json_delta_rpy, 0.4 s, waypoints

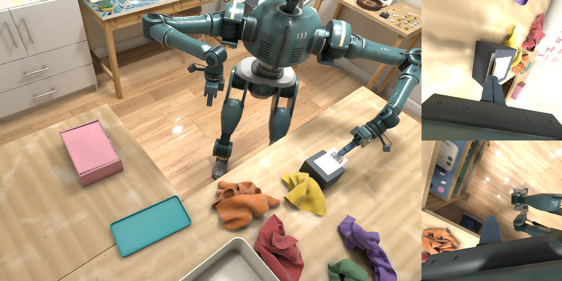R 351 -241 174, 4 0 -100, -100 -5 -4, 0. L 421 307 103, 43 -61 -67, 46 -49 74, 0. Base. Camera 1226 -181 985, -64 -2 -76, -16 98 10

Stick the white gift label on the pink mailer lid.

{"right": {"position": {"x": 0.5, "y": -0.1, "z": -0.1}}, "left": {"position": {"x": -0.7, "y": -0.8, "z": 20.1}, "rotation": {"roll": -0.1, "pitch": 0.1, "yaw": 0.1}}, "base": {"forward": 0.1, "left": 0.0, "turn_left": 0.0}}
